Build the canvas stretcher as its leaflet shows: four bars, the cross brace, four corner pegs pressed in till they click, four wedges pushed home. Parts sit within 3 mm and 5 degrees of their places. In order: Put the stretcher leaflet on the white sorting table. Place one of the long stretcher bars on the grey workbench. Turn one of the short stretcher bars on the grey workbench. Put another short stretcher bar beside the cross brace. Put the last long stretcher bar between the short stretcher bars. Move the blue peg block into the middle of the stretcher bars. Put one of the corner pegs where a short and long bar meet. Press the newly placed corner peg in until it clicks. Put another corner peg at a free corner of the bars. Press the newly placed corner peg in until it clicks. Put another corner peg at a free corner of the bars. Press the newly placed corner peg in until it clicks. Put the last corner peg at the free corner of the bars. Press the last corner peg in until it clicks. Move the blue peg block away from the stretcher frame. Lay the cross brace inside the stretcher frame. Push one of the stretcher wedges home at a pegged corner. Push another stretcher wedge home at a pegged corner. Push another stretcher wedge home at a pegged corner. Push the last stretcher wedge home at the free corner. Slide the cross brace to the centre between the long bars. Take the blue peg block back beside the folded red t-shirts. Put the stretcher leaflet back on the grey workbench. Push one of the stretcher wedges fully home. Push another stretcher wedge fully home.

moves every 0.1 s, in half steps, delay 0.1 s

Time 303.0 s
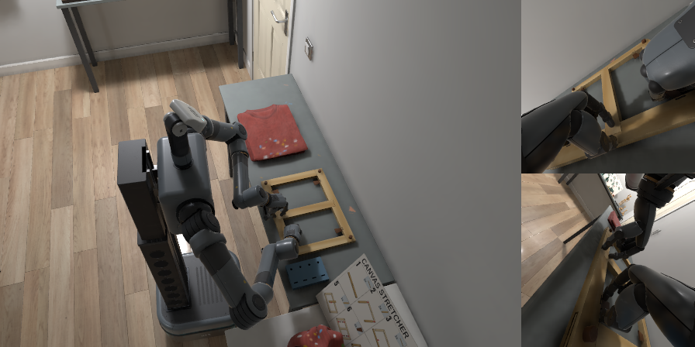C552 R542888462536592515491487599005t516531623i525560625m506545563r486543556e497806359 L526884492501600501413501450005t516469623i525439625m506457575r487460567e476839566

Rt504510498i499489496
hold
hold
Rt502505499i499494498
Rt500500499i500499500
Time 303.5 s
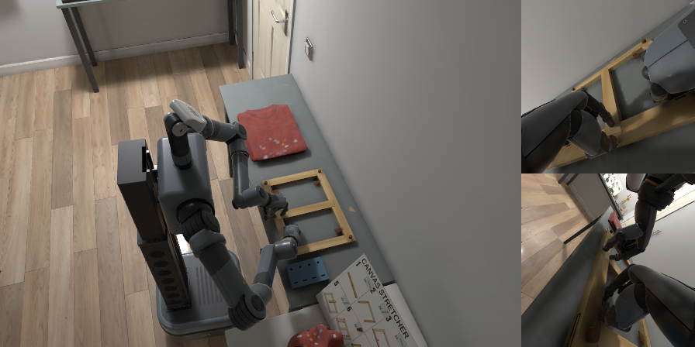C552 R541888462536592515491487599005t516531623i525560625m506545563r486543556e496806359 L526884492501600501413501450005t517469623i525439625m506457575r487460567e476839566

Rt500499500i500501500
Rt500498500i500501500 Lt502499500
Rt500498500i500502500
Rt500497500i500503500 Lt503499501
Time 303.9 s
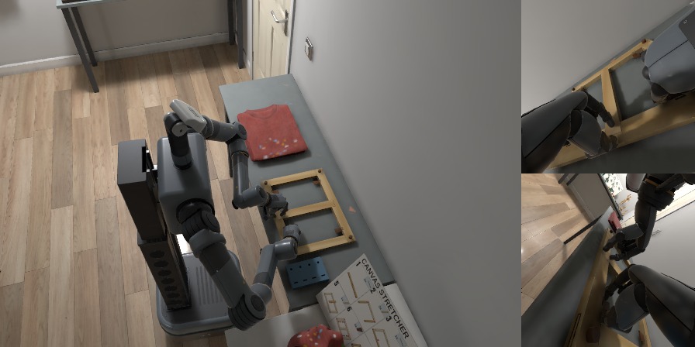C552 R541888462536592515491487599007t515530623i525562625m506545563r486543556e496806359 L526884492501600501413501450005t517469623i525439625m506457575r487460567e476839566

Rt501496500
Rt501496500i500503500
hold
Rt501496501
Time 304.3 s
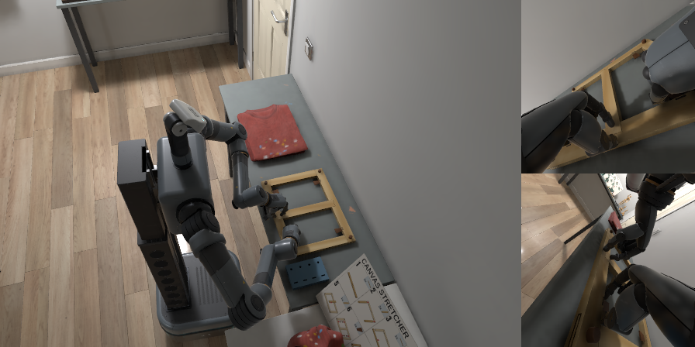C552 R541888462536592515492488599010t515528623i525564625m506545563r486543556e496806359 L526884492501600501413501450004t517468624i525439625m506457575r487460567e476839566

Rt502497501i500499500
Rt502496501 Lt502499499
Lt502500499
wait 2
R505476502 L500478500500500500500t502506500i501494500
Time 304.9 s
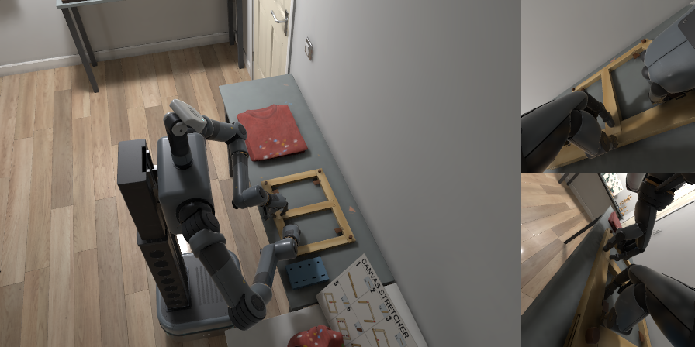C552 R541888462536592515491488599011t516527623i525564625m506545563r486543556e496806359 L526884493501600501413501450005t517469623i525439625m506457575r487460567e476839566

R511446506 L503452501500504500500t502514500i501487500
R518424510t501500500i500501500m500499502r500499502 L510456502500518500500t499517500i501484500e513472518
R521420508499498503500t500503500m500499507r500498506 L513474505500530500500t498514500i501486500
R523444496496496511500i500501500m500498507r500497506 L513488505500528500500
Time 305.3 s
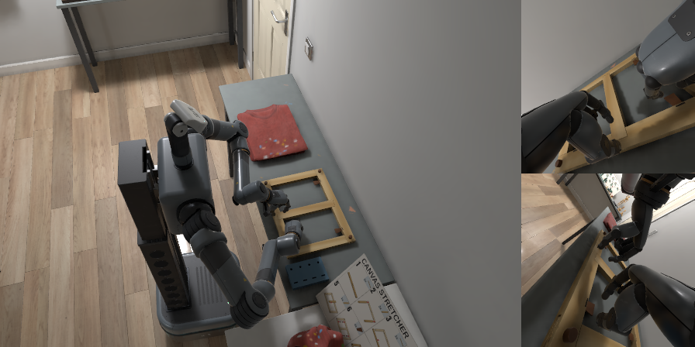C552 R543878463536592515492487599014t517524624i525564625m506545563r486543557e498798359 L527877492501600501410501456023t519481623i526427625m506457575r487460567e478836568

R522470481491494515500m500499507r500498506e527420521 L511496506500522500500i500497500
R525480473490494518500m500500505r500500505e519440518 L511500504500520500500
R523482468491494519500m500501504e514460516 L510500502500522500500
R518484459488492523500e506480508 L512500503500526500500
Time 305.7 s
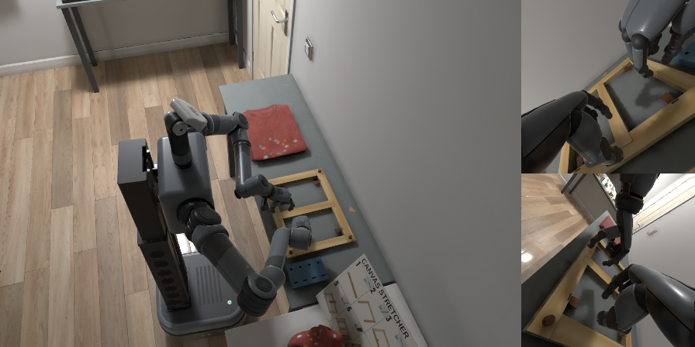C552 R549869459527596511489491599010t517527624i525565625m506543573r487540564e503781362 L530875494501600501404501473034t517488623i527419625m506457575r487460567e478830573

R519484450488490527500r500500501 L515498504500530500500
R506486431490490526500 L515500504498534501500
R489486408490492522500 L518500505498536501500
R471490397492494517500 L518500505500538500500
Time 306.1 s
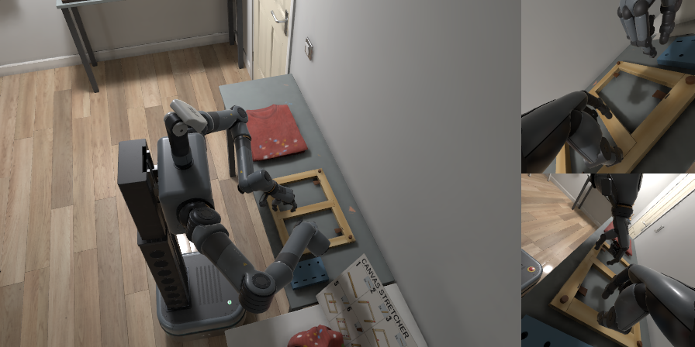C552 R551866448510599505483496599011t517527624i525565625m506544575r487540566e502778362 L533875495501600502400501496034t517489623i527419625m506457575r487460567e477825579

R459494396 L518498505500538500500
R452496399496500506500 L516500506498536501500e497462521
R451496402 L519500507498536501500
R450496400497498503500 L519500507498538501500
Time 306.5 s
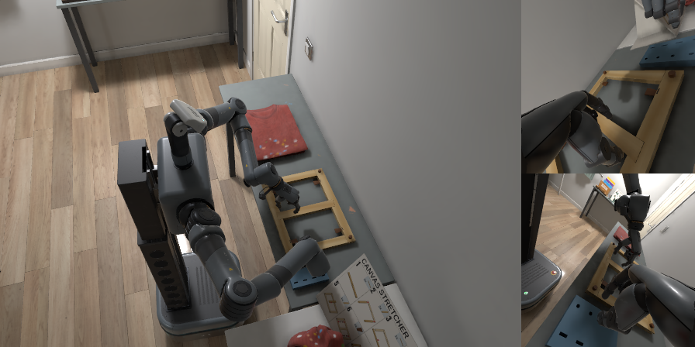C552 R543864425502600502481498598011t517527624i525565625m506544575r487540567e488773355 L537875496501600502403500524034t517489623i527419625m506457575r487460567e475817584

R448496401 L518500505498538501500
R448496401497500503500 L519500507500538500500
R448496401 L519500507500538500500
R458498418 L518500505500538500500
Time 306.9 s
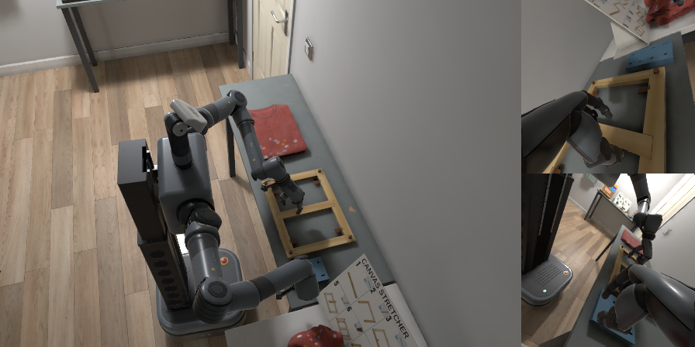C552 R532862404501600502480499598011t517527624i525565625m506544575r487540567e472766352 L541875497500600502415500552034t517489623i527419625m506457575r487460567e476810587

R470498439e464494499 L520500504498538501500
R483500462497500503500 L520500506498538501500
R493500484 L519500507501536502500
L519502509501538502500
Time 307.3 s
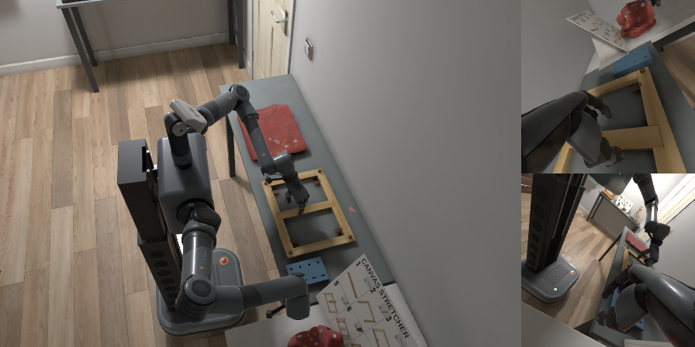C552 R525862390501600501481499598011t517527624i525565625m506544575r487540567e463764351 L545875498501600501433500574034t517489623i527419625m506457575r487460567e479802587

L519500507500538500500
L519500507500538500500
L518502505501538502500
L514510502500530500500
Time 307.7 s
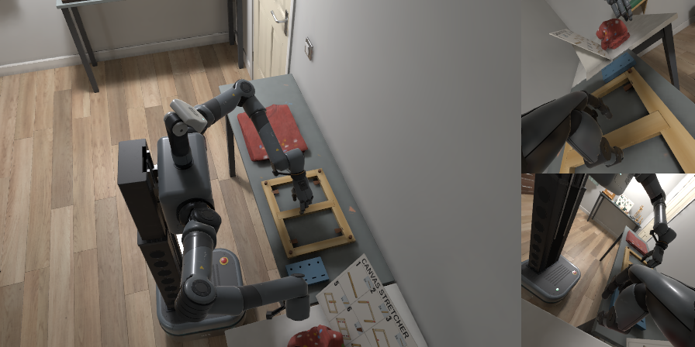C552 R524862390500600500480500598011t517527624i525565625m506544575r487540567e463764351 L549875500501600502457499590034t517489623i527419625m506457575r487460567e485794584

L507520501500518500500e514506487
L503520501
L503508501500502500500
L500502500
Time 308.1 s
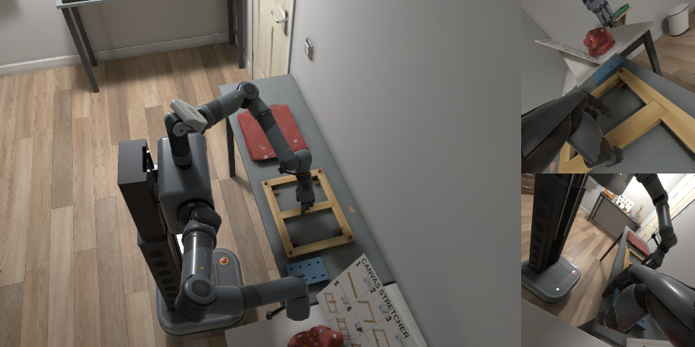C552 R524862390500600500480500598011t517527624i525565625m506544575r487540567e463764352 L552878500501600502471499596034t517489623i527419625m506457575r487460567e489794580

hold
hold
L499514498498502501500
L500526496497502499500
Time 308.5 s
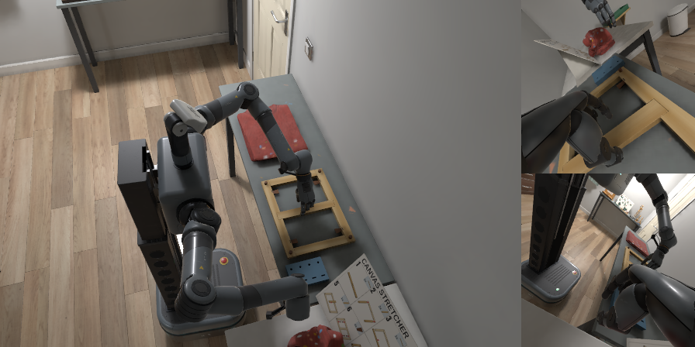C552 R524862390500600500480500598011t517527624i525565625m506544575r487540567e463764352 L552879500501600501472499596034t517489623i527419625m506457575r487460567e489795580

L501526497
L500524500
L499522498
L499518498
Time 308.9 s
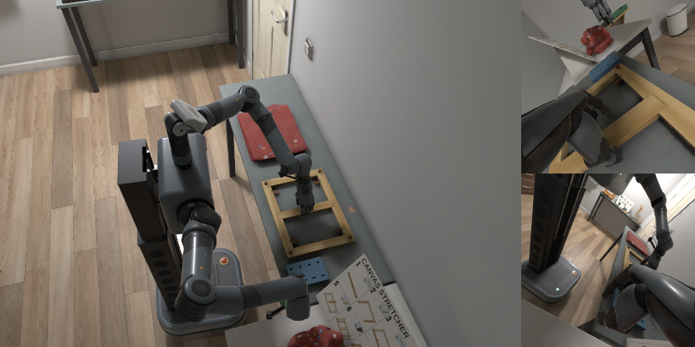C552 R524862390500600500480500598011t517527624i525565625m506544575r487540567e463764352 L552885499501600500472500596034t517489623i527419625m506457575r487460567e490798579

L500510500
hold
hold
L498500501t500496500i500503500
Lt500490500i499508500
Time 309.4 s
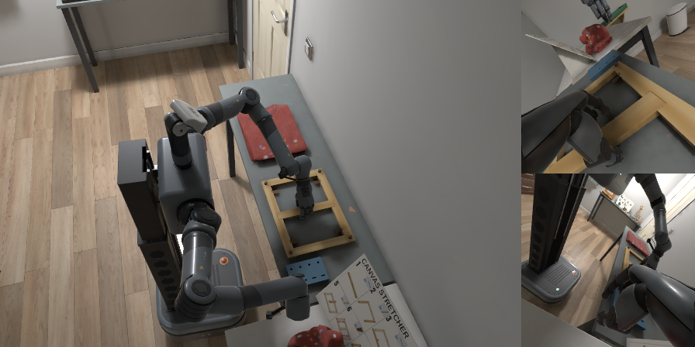C552 R524862390500600500480500598011t517527624i525565625m506544575r487540567e463764352 L552887499501600500472500596034t517488623i527419625m506457575r487460567e490800579

Lt500487500i499512500
Lt500489500i499511500
Lt500499500i500501500
Lt501494498i500506498m500500498r500500498
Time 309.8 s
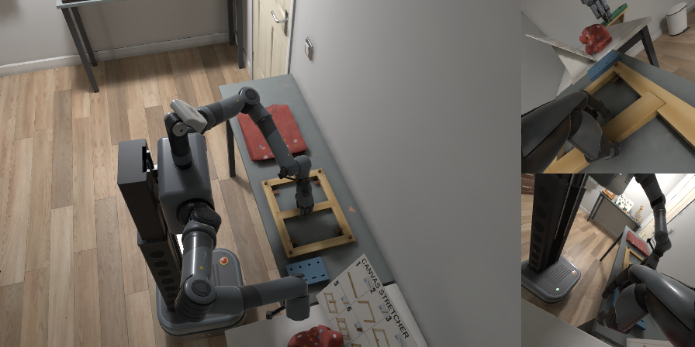C552 R524862390500600500480500598011t517527624i525565625m506544575r487540567e463764352 L552887499501600500472500596019t517478624i526429625m506457575r487460567e490800579

Lt501486496i499513496m500500497r500500497
Lt501484496i499516496m500500497r500500497
Lt501482496i498518495m500500497r500500497
Lm500500497r500500497
Lt502482496m500500497r500500497
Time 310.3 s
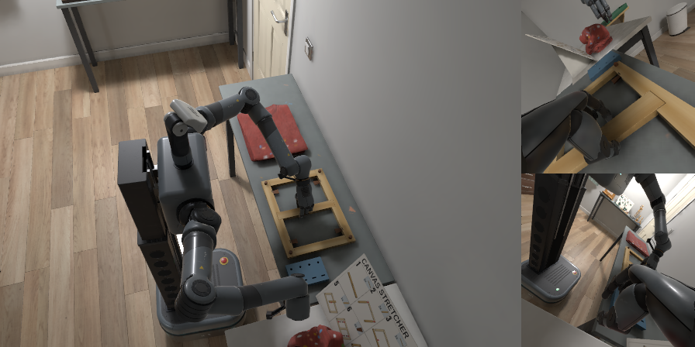C552 R524862390500600500480500598011t517527624i525565625m506544575r487540567e463764352 L552887499501600500472500596017t517477623i526430624m506456571r487460563e490800579

Lm500500497r500500497
hold
Lm500500497r500499497
L496500500
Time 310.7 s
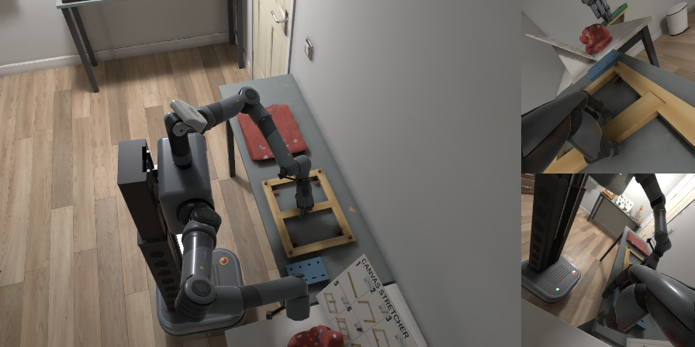C552 R524862390500600500480500598011t517527624i525565625m506544575r487540567e463764352 L552887499501600500472500596017t517477623i526431624m506456568r487460560e490800579

L489500496
L480500494m500499498r500499499
L470500492
L463500491
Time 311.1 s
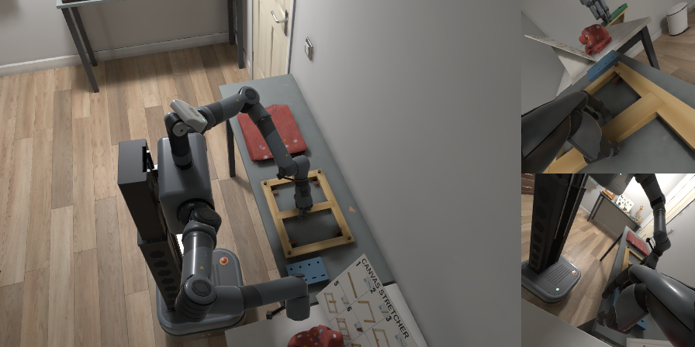C552 R525862390500600500480500598011t517527624i525565625m506544575r487540567e463764352 L550887499501600500472500596017t516477623i526431624m506456565r487458557e489799580

L462500489e490492511
L462500489e493494508
L463500491
L462500489
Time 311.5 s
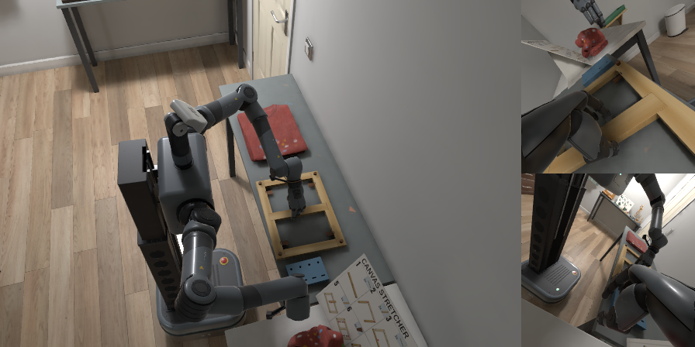C552 R524862390500600500480500598011t517527624i525565625m506544575r487540567e463764351 L542887496502600501472500596017t515477623i526431624m506455564r487458557e487798582

L462498489
L462498489t505482496r500499500
L463500491
L463500491
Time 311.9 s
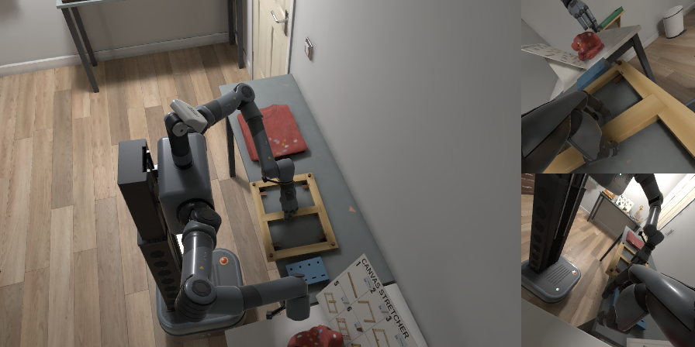C552 R524862390500600500480500598011t517527624i525565625m506544575r487540567e463764352 L534887494501600501472500596017t515477623i526431624m506455564r486458557e484800584

L465498490
L464498488
L462500489
L465500492
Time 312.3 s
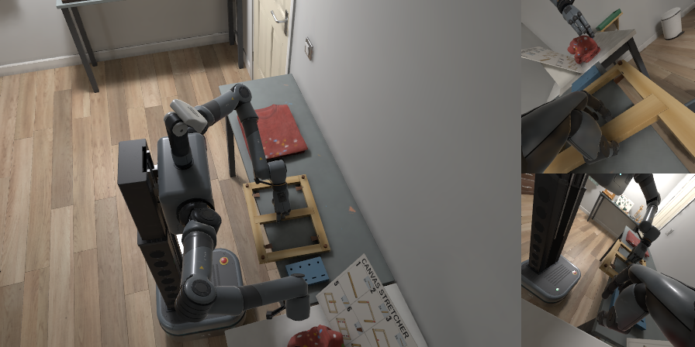C552 R524862390500600500480500598011t517527624i525565625m506544575r487540567e463764352 L526887492501600501473500596017t515477623i526431624m506455564r486457557e480802586

L465498492
L473498493
L480498496
L489498496
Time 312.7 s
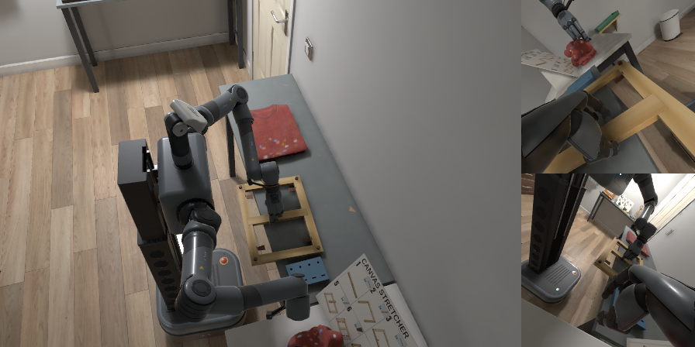C552 R524862390500600500480500598011t517527624i525565625m506544575r487540567e463764352 L519887490501600501473500596017t515477623i526431624m506455564r486457557e477805588

Lt506482496
hold
L500500500
Lt504486497i499513497
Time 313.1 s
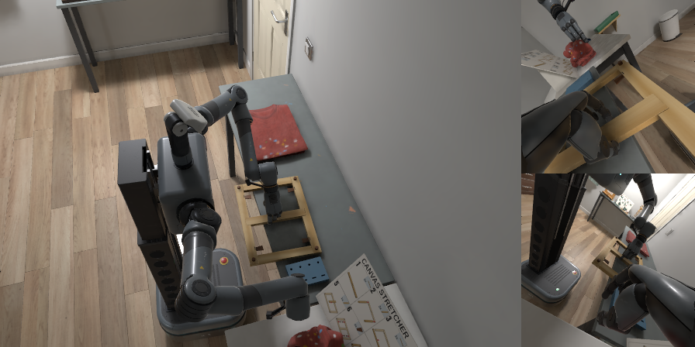C552 R524862390500600500480500598011t517527624i525565625m506544575r487540567e463764352 L518887490501600501473500596017t516477623i526431624m506455564r486457557e476805588

Lt501495499i499505499
Lt500501500i500499500
Lt500501500
Lt500502500i500499500
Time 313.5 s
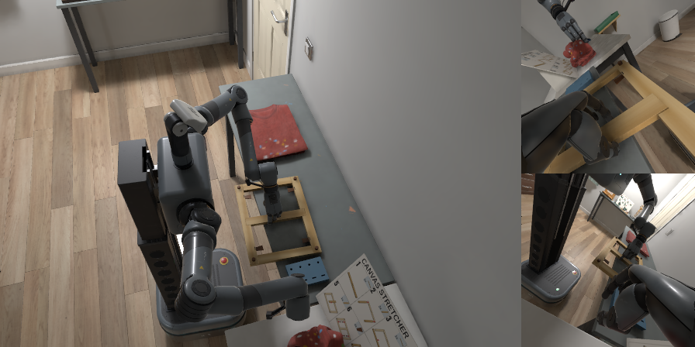C552 R524862390500600500480500598011t517527624i525565625m506544575r487540567e463764352 L518887490501600501473500596020t515479623i526429625m506455564r486457557e476805588

Lt500502500i500498500
Lt501506500i501494500m500500502r500501501
Lm500501505r500501505
Lm500500506r500503507
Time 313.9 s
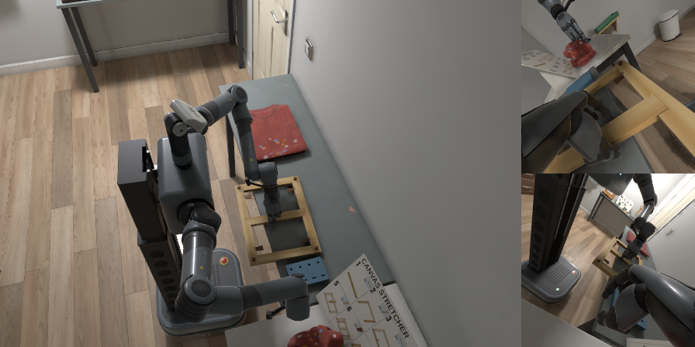C552 R524862390500600500480500598011t517527624i525565625m506544575r487540567e463764352 L518887490501600501473500596026t516483623i526425625m506455565r487458557e476805588

Lm500500506r500502507
Li500499500m500500506
Lr500500503
hold
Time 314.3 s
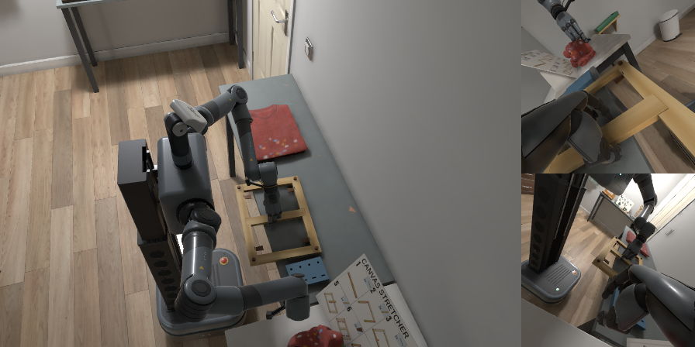C552 R524862390500600500480500598011t517527624i525565625m506544575r487540567e463764352 L518887490501600501473500596029t516485623i526422625m506456573r487460565e476805588

Lm500500501
hold
L500496500
L500480500
L500462500
L505450496
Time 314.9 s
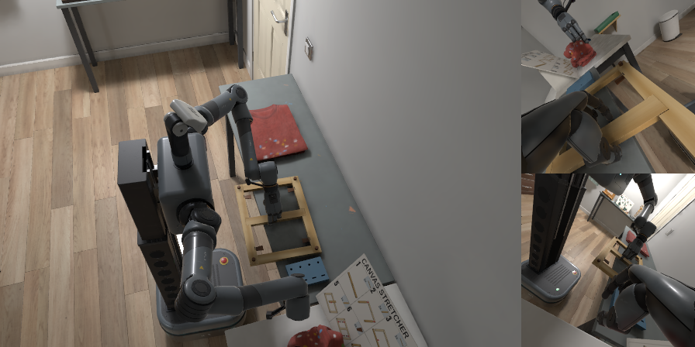C552 R524862390500600500480500598011t517527624i525565625m506544575r487540567e463764352 L518885490501600501473500596030t516485623i526422625m506456575r487460567e476804588

L514446487
L532458470e537474481
L550470455
L549480458
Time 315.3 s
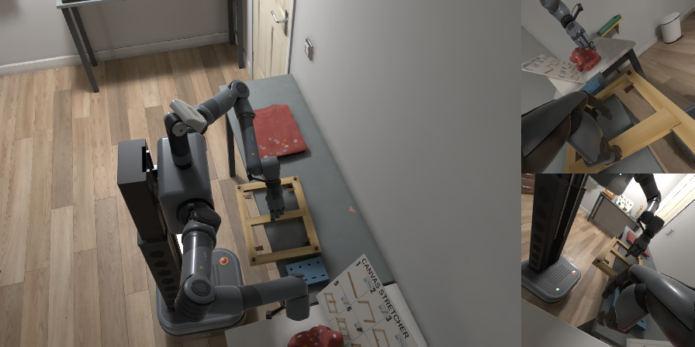C552 R524862390500600500480500598011t517527624i525565625m506544575r487540567e463764352 L521874486501600500473500596030t516485623i526422625m506456575r487460567e480798587

L536486468
L518492485
hold
R498500501
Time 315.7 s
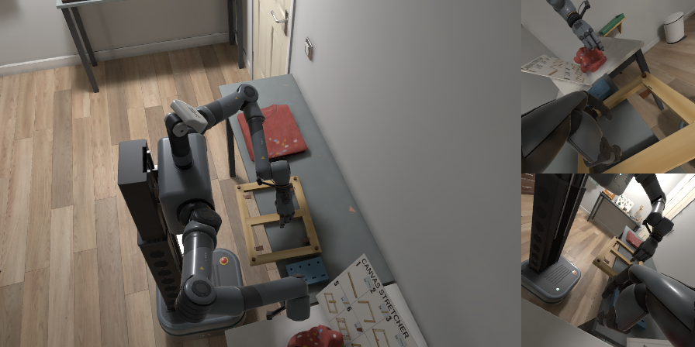C552 R525862389500600500480500598011t517527624i525565625m506544575r487540567e463764352 L529871479501600501473500596030t516485623i526422625m506456575r487460567e488797581

L500500500
Li500499500
Lt500506501i501491500m500499505r500500501
Lt500523500i503474496m500489522r500498515
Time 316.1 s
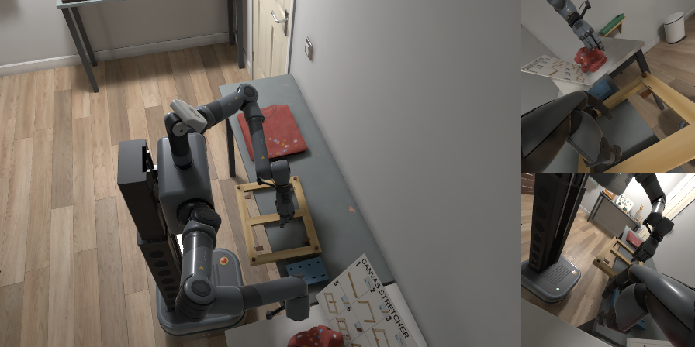C552 R524862390500600500480500598011t517527624i525565625m506544575r487540567e463764352 L529871479501600500472500596030t516485623i526422625m506456575r487460567e488797581

Lt500537494i504462490m500455539r499474541
Lt501541484i504465486m500423528r495438544
Lt501529484i503474485m500427506r493414517
hold
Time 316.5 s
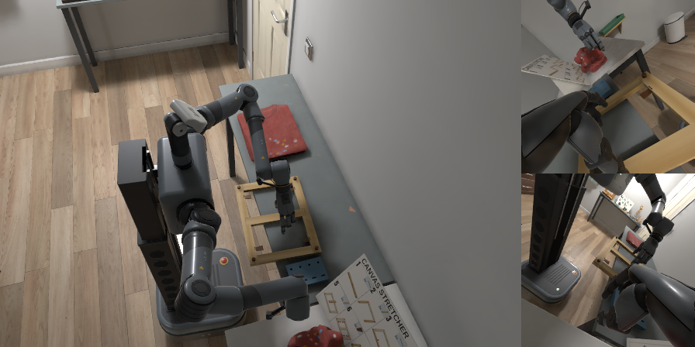C552 R524862390500600500480500598011t517527624i525565625m506544575r487540567e463764351 L529871479501600500472500596096t516522618i530384616m506413616r485434610e488798581

Lt500505494
Lt500502498m500496498r499492495
hold
Rt500498501i500504501m500500502
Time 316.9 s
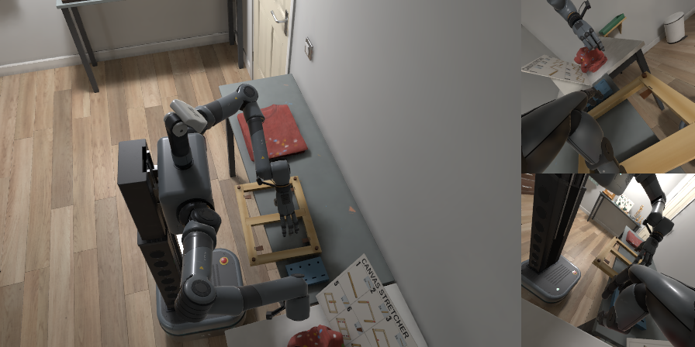C552 R524862390500600500480500598011t517527624i525565625m506544575r487540567e463764351 L529871479501600500472500596096t517537607i532370606m506369607r480370604e488798581

Rt499488502i501515502m500502515r500499508
Rt500474501i502525501m500516535r500505531
Rt500467498i503532498m500547545r498536551 Lt500501499
Rt501472496m500558531r495564542
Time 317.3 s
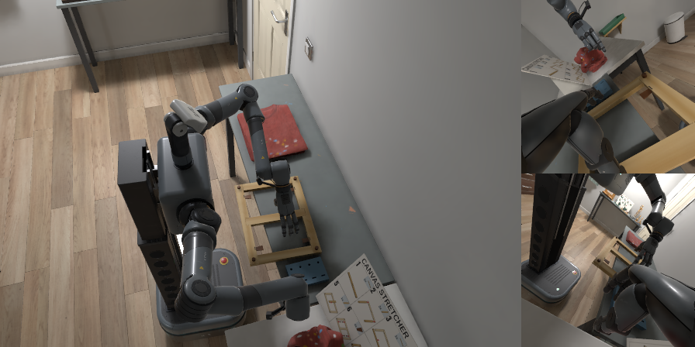C552 R524862390500600500480500598044t517509626i527586627m506552603r487541590e463764351 L529871479501600500472500596096t517536607i532370606m506369607r480370604e488798581

Ri501514497m500540512r495558519
Rm500521500r498526502
Rr499511499
hold
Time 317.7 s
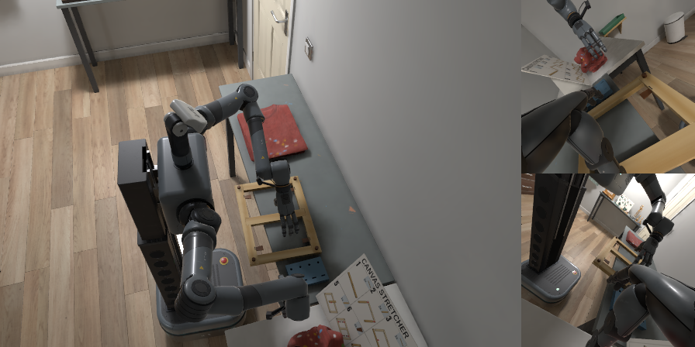C552 R524862390500600500480500598096t517487622i529605624m506604625r483602622e463764351 L529871479501600500472500596096t517537607i532370606m506369607r480370604e488798581

Rm500502500
Rt500511502i500496501m500495500r500496499 L503500492t500496503i499504504m500504504r500504504
Rt500517502i499490501m500489500r501489499 L513500470t500493507i499510509m500510509r501509508
Rt499517501i499488501m500488500r501489500 L524500447t500489509i499511509m500512510r501512510
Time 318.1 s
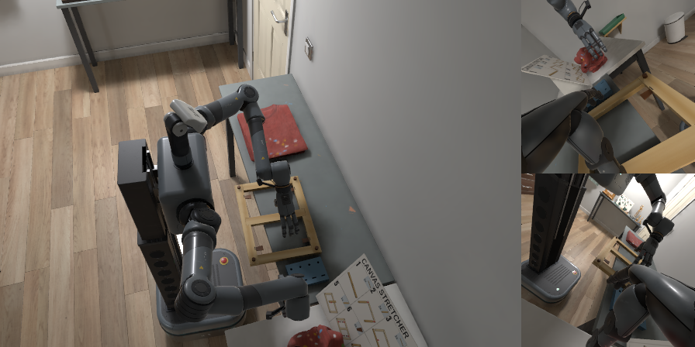C552 R524862390500600500480500598094t517493623i529602625m506603624r482603621e463764351 L530871478501600500472500596096t517535608i532373608m506371610r480372607e488798580

Rt500513500i499489500m500488500r501488500 L535500427t500488507i499512509m500513509r501512509
Rt500512500i499489500m500488500r501488500 L539500412499500498500t500489506i499507505m500503502r501506504
Ri499489500m500488500r501489500 L541500407t500491505i500505502m500502500r500504502
Rt500507500i499489500m500488500r501488500 L542498408t500504498i500503502m500504502r500504502
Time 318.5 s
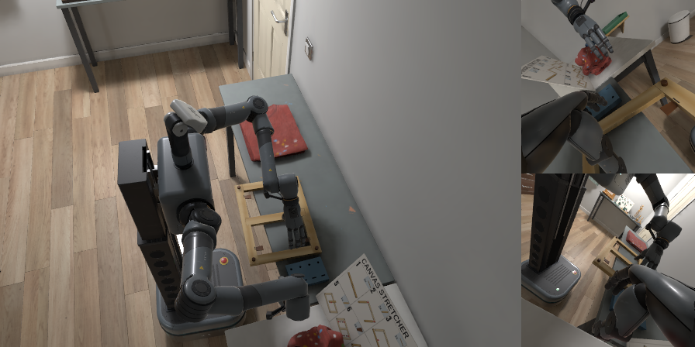C552 R524862390500600500480500598059t517511624i527587625m506587624r484587621e463764352 L537871461501600500473500596096t517521618i530385619m506383619r481384616e498802568

Rt500509499i500499500m500499500r500496500 L540498409t500501499i500503502e541504411
Rt500499500i500499500m500499500 L540500409t500498500m500504503
Rt499500500i500498500m500499500r500498500 L542500408501500497500t500489504i499509503m500504501
Rt501514498i499488499m500493499 L540502414t500503498i500501500m500500501
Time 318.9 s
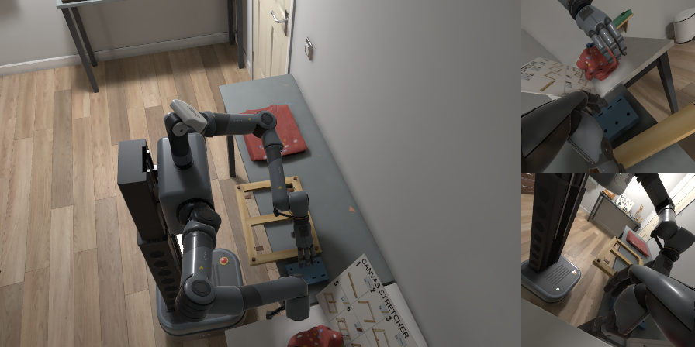C552 R524862390500600500480500598048t517517623i527581625m506581625r484581621e463764352 L546871441501600500473500596096t517519619i530389621m506388622r481388618e507804548

Rt500501500i500497500m500497500 L533512423498500496500t500501500i500498499
Rt500497500m500499500 L525524445t500489503i500503501m500503501
Ri500503500r500499500 L513534474t500499500i500498499m500501500
L504534494t500502499i500498499m500499499
